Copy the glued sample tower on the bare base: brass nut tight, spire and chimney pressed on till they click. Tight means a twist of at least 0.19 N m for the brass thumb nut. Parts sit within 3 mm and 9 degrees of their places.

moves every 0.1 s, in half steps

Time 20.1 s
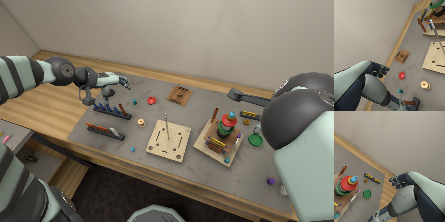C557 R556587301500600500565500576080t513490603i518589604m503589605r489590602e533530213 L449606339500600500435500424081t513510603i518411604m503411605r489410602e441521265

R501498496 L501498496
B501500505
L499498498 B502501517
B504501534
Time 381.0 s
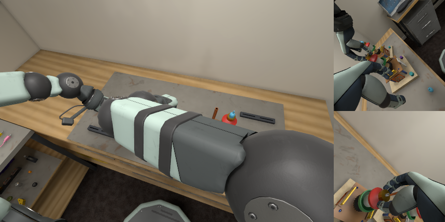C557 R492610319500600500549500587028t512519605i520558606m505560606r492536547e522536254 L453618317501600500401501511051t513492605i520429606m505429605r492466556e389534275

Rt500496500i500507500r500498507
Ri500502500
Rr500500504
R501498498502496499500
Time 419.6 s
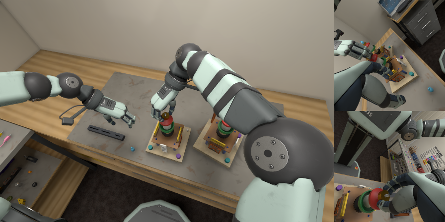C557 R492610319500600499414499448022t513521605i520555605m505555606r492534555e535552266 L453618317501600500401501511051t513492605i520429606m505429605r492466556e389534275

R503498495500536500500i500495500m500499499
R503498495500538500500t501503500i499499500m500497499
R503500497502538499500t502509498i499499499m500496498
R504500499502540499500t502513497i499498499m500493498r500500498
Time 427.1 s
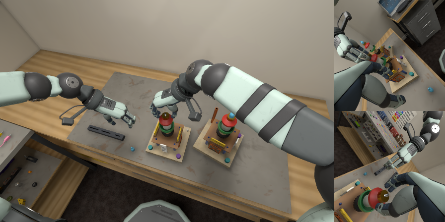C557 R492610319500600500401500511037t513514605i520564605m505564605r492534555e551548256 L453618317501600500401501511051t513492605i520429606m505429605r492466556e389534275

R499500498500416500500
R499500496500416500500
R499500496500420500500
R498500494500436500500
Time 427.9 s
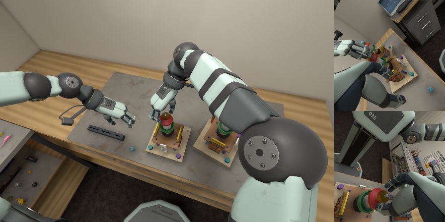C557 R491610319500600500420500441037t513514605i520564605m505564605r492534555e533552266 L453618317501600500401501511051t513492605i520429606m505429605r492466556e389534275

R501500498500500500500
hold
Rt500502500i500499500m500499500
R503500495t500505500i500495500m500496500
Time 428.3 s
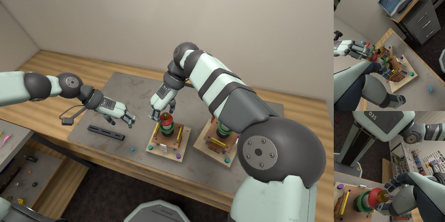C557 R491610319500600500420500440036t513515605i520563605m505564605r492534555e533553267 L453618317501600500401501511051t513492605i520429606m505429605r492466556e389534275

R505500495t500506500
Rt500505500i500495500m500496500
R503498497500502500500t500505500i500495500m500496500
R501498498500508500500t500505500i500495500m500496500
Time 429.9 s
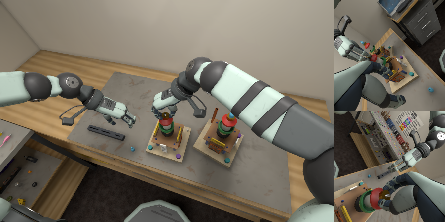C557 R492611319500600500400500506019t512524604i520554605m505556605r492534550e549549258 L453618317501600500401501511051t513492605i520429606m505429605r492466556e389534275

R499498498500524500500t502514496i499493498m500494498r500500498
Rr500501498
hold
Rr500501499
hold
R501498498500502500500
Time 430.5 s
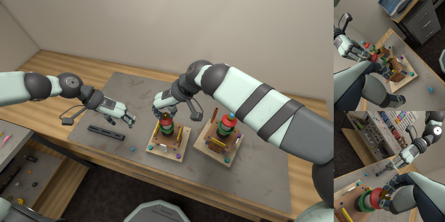C557 R492611319500600500401500514019t512524604i520554605m505556605r492535548e551549257 L453618317501600500401501511051t513492605i520429606m505429605r492466556e389534275

R501498498500510500500r500501499
R499498498500518500500
R501498498502526499500
R501498498502530499500
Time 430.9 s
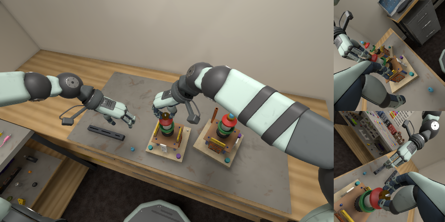C557 R492611319500600500403500525019t512524604i520554605m505556605r492536547e553548255 L453618317501600500401501511051t513492605i520429606m505429605r492466556e389534275

R499498498501532502500
R499498498501534502500
R499498498500534500500
R499498498500534500500
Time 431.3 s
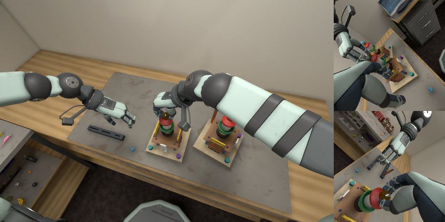C557 R492611319499600500412499548019t512524604i520554605m505556605r492536547e555547252 L453618317501600500401501511051t513492605i520429606m505429605r492466556e389534275

R499498498500532500500
R499498498500532500500
R499498496500528500500
R499498496500522500500
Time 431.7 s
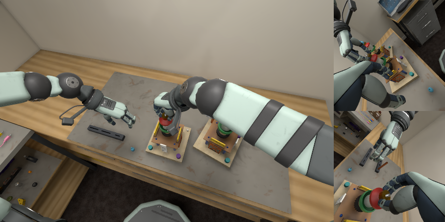C557 R492611319499600500425499566019t512524604i520554605m505556605r492536547e555545251 L453618317501600500401501511051t513492605i520429606m505429605r492466556e389534275

R499498496500512500500e501502504
hold
Rt502515496m500493498
Ri498493498
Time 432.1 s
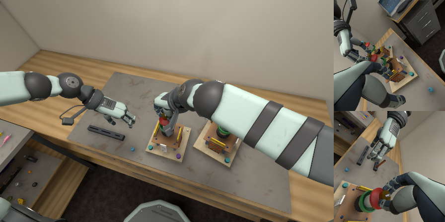C557 R492611319499600500429499570019t511524604i520554605m504556605r492536547e555545251 L453618317501600500401501511051t513492605i520429606m505429605r492466556e389534275

hold
Rt503515496
R499500498500506500500
R501500498500514500500
R501498498500522500500
R500498500500530500500
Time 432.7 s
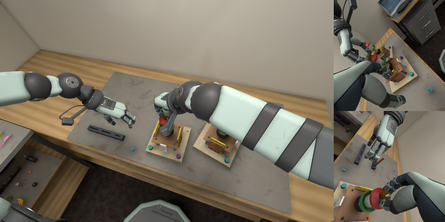C557 R492611319499600500435499576019t512524604i520554605m504556605r492536547e554545251 L453618317501600500401501511051t513492605i520429606m505429605r492466556e389534275

R499498498500532500500
R501498498502532499500t502517495i499491498m501492497
R501498498502534499500
R501498498500534500500i499491497
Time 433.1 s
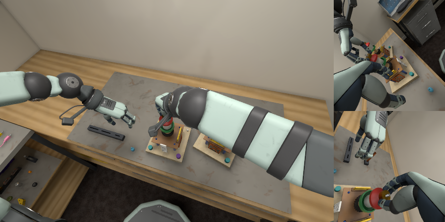C557 R491611319500600501455499589018t512524605i520554606m505556605r492536547e551542250 L453618317501600500401501511051t513492605i520429606m505429605r492466556e389534275

R501498498500534500500
R499498498500532500500
R499498498500530500500
R499498498500526500500
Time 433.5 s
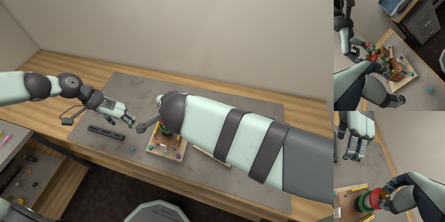C557 R491611319500600500477499597018t511524605i520553605m506556605r492536547e545539251 L453618317501600500401501511051t513492605i520429606m505429605r492466556e389534275

R499498498500518500500
hold
R501498496500502500500t504517495
hold
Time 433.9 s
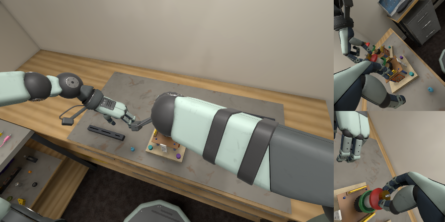C557 R491611319500600500485500599018t511524605i520553605m506556605r492536547e543538251 L453618317501600500401501511051t513492605i520429606m505429605r492466556e389534275

hold
R499498498500508500500
R501500498500518500500
R501498498502526499500
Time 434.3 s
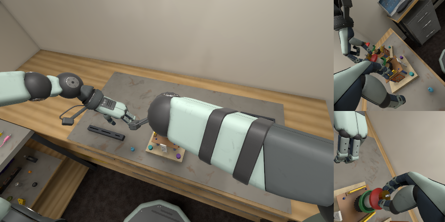C557 R491611319500600500491500600018t512524605i520553605m506556605r492536547e541538251 L453618317501600500401501511051t513492605i520429606m505429605r492466556e389534275

R501498498502532499500t504519494m499491496
R501498498500534500500e465498510
R501498498500534500500e465502510
R501498498500532500500
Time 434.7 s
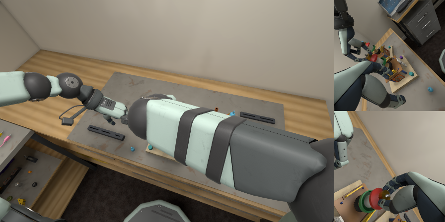C557 R491611319500600500515500599018t512524605i520553605m505555605r492536547e534537253 L453619317501600500401501511051t513492605i520429606m505429605r492466556e389534275

R501498498500534500500
R501498498500534500500
R501498498500532500500
R501498498500528500500
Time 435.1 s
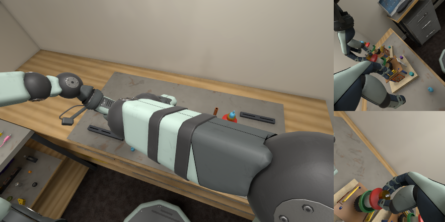C557 R491611319500600500538500593018t513524605i520553605m505556605r492536547e526536254 L453618317501600500401501511051t513492605i520429606m505429605r492466556e389534275

R501498498500522500500
R503498497502514499500e477496500
hold
hold
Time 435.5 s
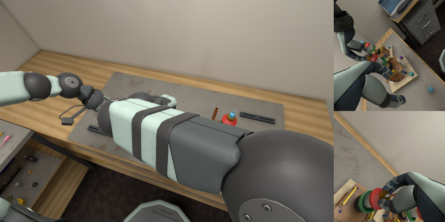C557 R491611319500600501548499588018t513524605i520554605m505555605r492536547e521536254 L453618317501600500401501511051t513492605i520429606m505429605r492466556e389534275

hold
hold
R501498498t503515496i498492498m500493497r500501500
Rt503514496i498493498
R503500497
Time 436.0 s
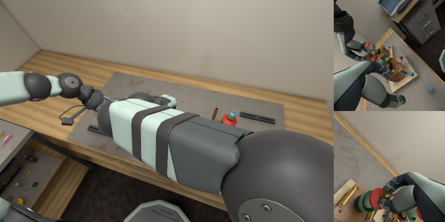C557 R491611319500600501548499588018t513523605i520554605m505555605r492536547e521536254 L453618317501600500401501511051t513492605i520429606m505429605r492466556e389534275

Rt502514496m500494497
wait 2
Rt501507498i499496499m500497499
Rt501500500i500499500m500500501
Rt500499500i500501500m500501500
hold
Rt500499500i500501500m500501500
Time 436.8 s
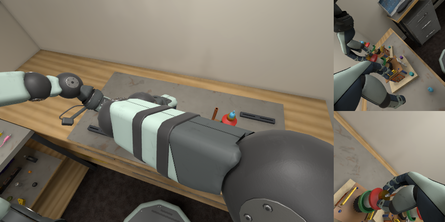C557 R491611319500600501548499588023t514521605i520556606m505557605r492537547e521536254 L453618317501600500401501511051t513492605i520429606m505429605r492466556e389534275

Ri500501500m500501500
Rt500495500i500505500m500505500
Rt499491499i499510499m500508500r500499504
Rt499494500i500508500
Ri500504500m500503501r500499504
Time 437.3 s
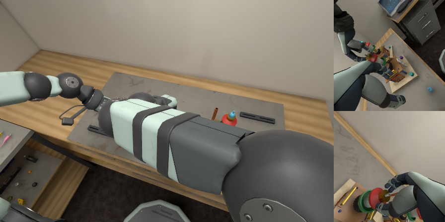C557 R492611319500600501548499588038t513514605i520564605m505564605r492536550e521536254 L453618317501600500401501511051t513492605i520429606m505429605r492466556e389534275

Rr500499504
Rr500499504
R501498498500490500500t500501500r500499503
R503498495498476501500r500499502
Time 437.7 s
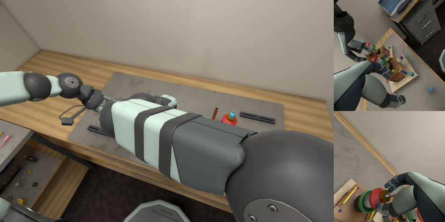C557 R491611319501600500543499590037t513514605i520564605m505564606r492534555e522536254 L453618317501600500401501511051t513492605i520429606m505429605r492466556e389534275

R505498495498456501500
R503498497500436500500
R503498497500422500500
R501498498501416502500
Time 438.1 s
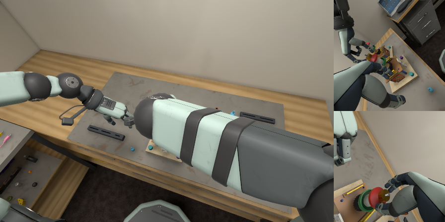C557 R492611319501600500498500600037t513514605i520564605m505564606r492534555e536536251 L453618317501600500401501511051t513492605i520429606m505429605r492466556e389534275

R501498498501416502500
R501500496500416500500
R501498496500416500500e559538504
R501498496500416500500
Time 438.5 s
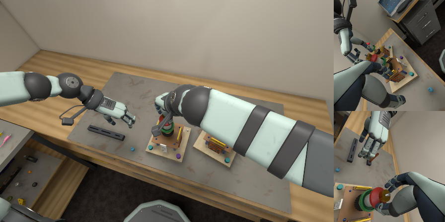C557 R492611319500600500441500581037t513514605i520564605m505564606r492534555e551542250 L453618317501600500401501511051t513492605i520429606m505429605r492466556e389534275

R501498498501416502500
R499500498500416500500
R499500498500416500500
R499500498500416500500
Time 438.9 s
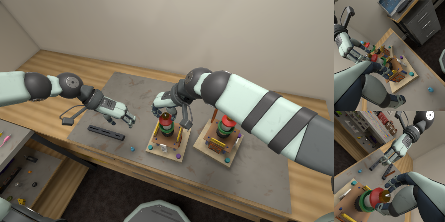C557 R492611319500600500405500532037t513514605i520564605m505564606r492534555e553547253 L453618317501600500401501511051t513492605i520429606m505429605r492466556e389534275

R501500498501416502500
R501500496500416500500
R501498496500418500500
R499498498500416500500
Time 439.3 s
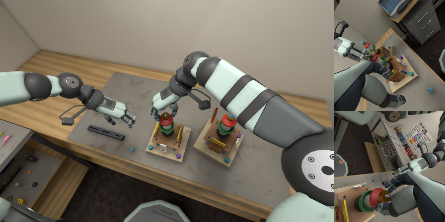C557 R492611319500600500404500473037t513514605i520564605m505564606r492534555e544549261 L453618317501600500401501511051t513492605i520429606m505429605r492466556e389534275

R499498498500426500500
R501500496500444500500
R502498493500466500500
hold
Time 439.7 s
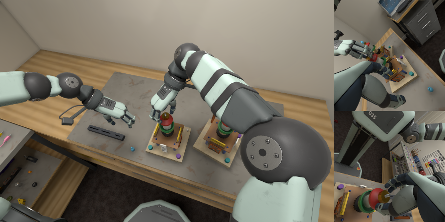C557 R492611319500600500420500440037t513514605i520564605m505564606r492534555e534552266 L453618317501600500401501511051t513492605i520429606m505429605r492466556e389534275

hold
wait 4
R501500498
hold
hold
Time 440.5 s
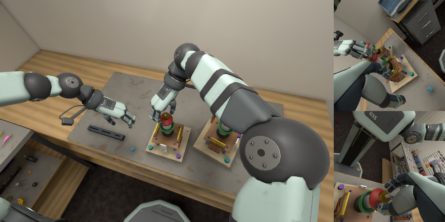C557 R492611319500600500420500441037t513514605i520564605m505564606r492534555e533552266 L453618317501600500401501511051t513492605i520429606m505429605r492466556e389534275

hold
Rt500504500i500496500m500496500
Rt500506500i500495500m500494500
Ri500495500
Rt500506500i500495500m500494500
R503498495500508500500t500506500i500495500m500494500
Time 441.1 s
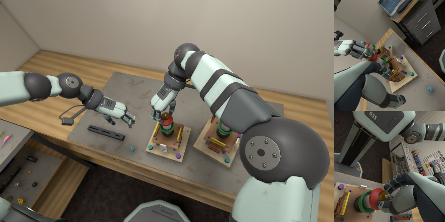C557 R492611319500600500420500441026t513520605i520559605m505558606r492534555e533552266 L453618317501600500401501511051t513492605i520429606m505429605r492466556e389534275

R503498495500518500500t500501500i500495500m500494500
R501498496500526500500i500494500m500499499
R501498496500532500500i500494500
R501500498500534500500i500494500
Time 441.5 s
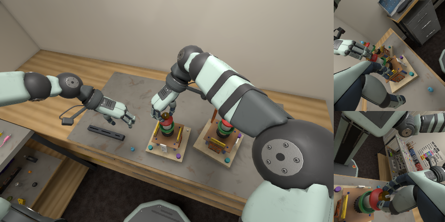C557 R492611319500600500411500455022t512520605i520553606m505555605r492534555e538551264 L453618317501600500401501511051t513492605i520429606m505429605r492466556e389534275

R502500499500534500500t501510498i499498499m500495499
R502500499502534499500t501516496i499496498m500492498r500500497
R500500500502536499500t501518495i498494497m500490497
R500498500500534500500t501515496m500491497
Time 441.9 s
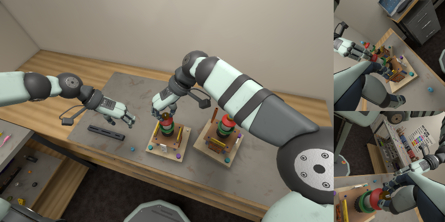C557 R492611319500600500402500479018t513522605i520552605m505555606r492534553e543549261 L453618317501600500401501511051t513492605i520429606m505429605r492466556e389534275

R502498499501534502500r500500498e530504489
R502498499501534502500t501517495i499493498m500490497r500500498e530504489
R502498499500534500500t502519494i499492497m500489496r500500498e524502489
R501498498502530499500t502520493i498491497m499488495r500500498
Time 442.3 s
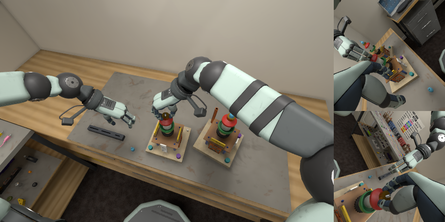C557 R492611319500600500400500503018t513523605i520552605m506555606r492534551e549549258 L453618317501600500401501511051t513492605i520429606m505429605r492466556e389534275

R501498498502524499500r500500498
R501498498500514500500t501517495i498493498m499489496r500501498
Rt501515496m500490496r500501498
Rt501517495i499492497
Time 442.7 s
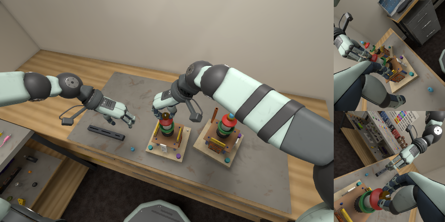C557 R492611319500600500401500515018t512523605i520552605m505555606r492535548e551549256 L453618317501600500401501511051t513492605i520429606m505429605r492466556e389534275

Rt502519494i499491497m500488495r500501499
R501498498500502500500t502520493
R502498499500508500500r500501499
R502498499500516500500
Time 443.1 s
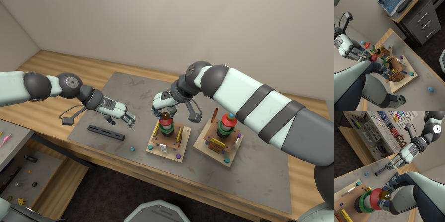C557 R492611319500600500402500518018t513523604i521552605m506555606r492536547e551548256 L453618317501600500401501511051t513492605i520429606m505429605r492466556e389534275

R502498499500524500500t501518494i498492497m499489495
R501498498500530500500t501520494m499488495
R501498498502534499500
R502498499502534499500
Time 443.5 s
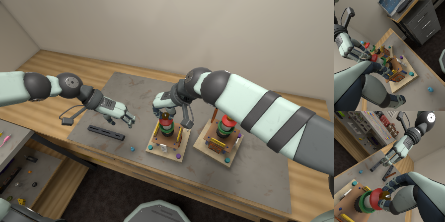C557 R491611319500600500408500539018t512523605i520551605m506555606r492536547e554547254 L453618317501600500401501511051t513492605i520429606m505429605r492466556e389534275

R502498499500534500500t503520493i498492497
R502498499500534500500
R502498499500534500500
R502498499500532500500
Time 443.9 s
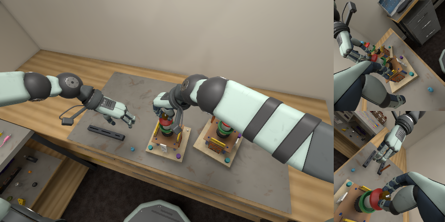C557 R491611319500600500420500560018t512523604i520552605m506555606r492536547e554546252 L453618317501600500401501511051t513492605i520429606m505429605r492466556e389534275

R502498499500528500500
R502498499500524500500
R502498499500514500500
hold
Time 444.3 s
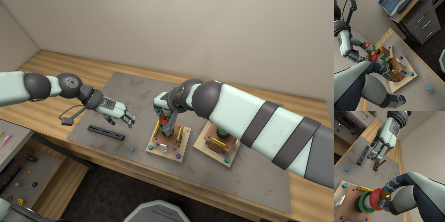C557 R491611319500600500429500570018t512523604i520551605m506555606r492536547e554544251 L453618317501600500401501511051t513492605i520429606m505429605r492466556e389534275

hold
R504498499500510500500
R504498499500520500500
R501498498500530500500e492496500
